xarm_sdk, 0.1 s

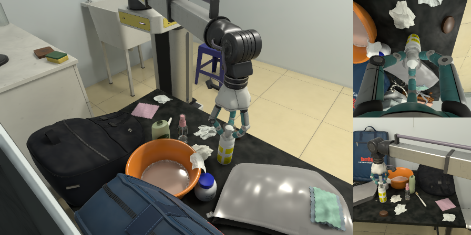R 471 864 891, 5 4 -100, -77 63 -1, 33, tips 0 -24 146, 21 13 146, -22 12 146. Camera 920 1086 1343, -55 -53 -64, -68 74 -3
arm.set_servo_cartesian([471.3, 863.8, 891.2, -179.3, 3.6, -129.2])
arm.set_gripper_position(200)
arm.move_thumb(0.0, -24.4, 146.2)
arm.move_index(21.3, 12.6, 145.9)
arm.move_middle(-21.6, 12.3, 146.0)

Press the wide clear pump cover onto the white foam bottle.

arm.set_servo_cartesian([471.7, 864.5, 890.4, -179.3, 3.5, -129.2])
arm.set_gripper_position(114)
arm.move_thumb(0.0, -21.5, 145.2)
arm.move_index(17.3, 10.6, 144.9)
arm.move_middle(-17.7, 10.3, 145.0)
